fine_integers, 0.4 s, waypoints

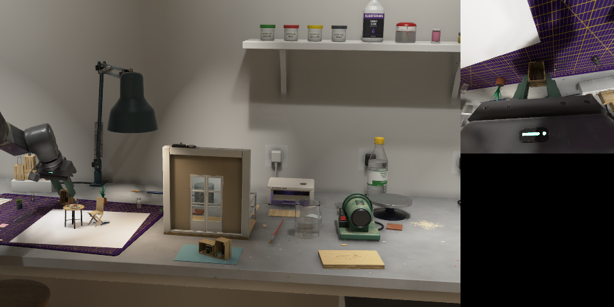R 777 62 46, 49 -7 -87, 13 99 -1, 33. Base. Camera -1122 -943 624, 95 24 -21, 24 -97 1
77715,6245,4574,1707,26135,-534,3286,0,0,0

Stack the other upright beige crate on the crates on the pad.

77230,6124,6574,1722,26139,-542,3057,0,0,0
